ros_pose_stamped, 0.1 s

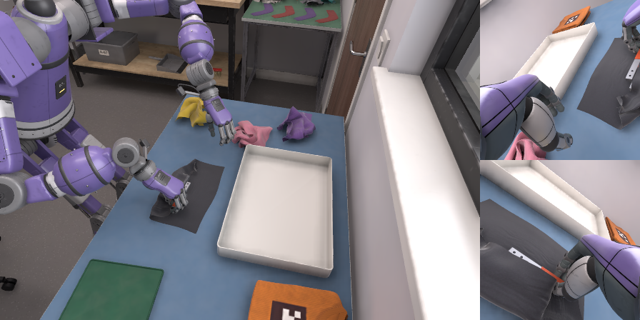R 484 -191 18, 2 0 -100, 100 -4 2, 8, tips 15 37 124, 21 60 126, 3 60 125, -12 53 122. L 545 62 88, 0 0 -100, -82 57 1, 39, tips 14 -20 124, 21 -74 125, 4 -74 125, -13 -75 122. Base. Camera 790 -712 762, -15 71 -69, 97 24 3
right_pose: {position: {x: 0.4835, y: -0.1909, z: 0.0178}, orientation: {x: 0.722, y: 0.692, z: 0.008, w: 0.008}}
right_gripper: {position: 0.0083}
right_thumb: {thumb_x: 0.0146, thumb_y: 0.0365, thumb_z: 0.1245}
right_index: {index_x: 0.0210, index_y: 0.0599, index_z: 0.1257}
right_middle: {middle_x: 0.0033, middle_y: 0.0598, middle_z: 0.1254}
right_ring: {ring_x: -0.0123, ring_y: 0.0529, ring_z: 0.1215}
left_pose: {position: {x: 0.5454, y: 0.0622, z: 0.0880}, orientation: {x: 0.463, y: -0.886, z: -0.002, w: 0.001}}
left_gripper: {position: 0.0394}
left_thumb: {thumb_x: 0.0144, thumb_y: -0.0196, thumb_z: 0.1241}
left_index: {index_x: 0.0209, index_y: -0.0740, index_z: 0.1252}
left_middle: {middle_x: 0.0042, middle_y: -0.0741, middle_z: 0.1251}
left_ring: {ring_x: -0.0129, ring_y: -0.0746, ring_z: 0.1218}
base: {forward: 0.0000, left: 0.0000, turn_left: 0.000}

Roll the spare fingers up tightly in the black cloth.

right_pose: {position: {x: 0.4795, y: -0.1906, z: 0.0178}, orientation: {x: 0.719, y: 0.695, z: 0.008, w: 0.008}}
right_gripper: {position: 0.0004}
right_thumb: {thumb_x: 0.0176, thumb_y: 0.0621, thumb_z: 0.1138}
right_index: {index_x: 0.0202, index_y: 0.0445, index_z: 0.1199}
right_middle: {middle_x: 0.0041, middle_y: 0.0511, middle_z: 0.1220}
left_pose: {position: {x: 0.5456, y: 0.0621, z: 0.0878}, orientation: {x: 0.463, y: -0.886, z: -0.003, w: 0.001}}
left_gripper: {position: 0.0395}
left_thumb: {thumb_x: 0.0145, thumb_y: -0.0194, thumb_z: 0.1241}
left_index: {index_x: 0.0209, index_y: -0.0741, index_z: 0.1251}
left_middle: {middle_x: 0.0043, middle_y: -0.0741, middle_z: 0.1250}
left_ring: {ring_x: -0.0128, ring_y: -0.0746, ring_z: 0.1218}
base: {forward: 0.0000, left: 0.0001, turn_left: 0.000}
